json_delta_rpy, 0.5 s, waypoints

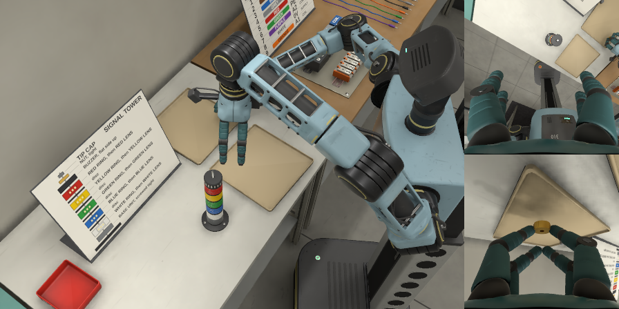R 551 -355 64, 64 7 -77, -11 99 0, 20, tips 19 -17 131, 19 19 132, -19 9 129, -19 -7 129. L 469 98 515, 0 0 -100, 0 -100 0, 112, tips 19 66 131, 19 -66 131, -19 -66 131, -19 66 131. Base. Camera 420 740 1331, 5 -58 -81, -100 -9 0

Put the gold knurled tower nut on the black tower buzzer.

{"right": {"position": {"x": -4.9, "y": 161.7, "z": 129.2}, "rotation": {"roll": -0.1, "pitch": 0.1, "yaw": 24.6}, "grip": 0.04, "thumb": {"thumb_x": 0.0, "thumb_y": 7.1, "thumb_z": -2.2}, "index": {"index_x": 0.0, "index_y": -11.5, "index_z": -3.7}, "middle": {"middle_x": 0.0, "middle_y": -1.7, "middle_z": -0.7}, "ring": {"ring_x": 0.0, "ring_y": 0.9, "ring_z": -1.1}}, "left": {"position": {"x": -0.2, "y": 0.8, "z": 0.1}, "rotation": {"roll": -0.1, "pitch": 0.0, "yaw": 0.0}}}
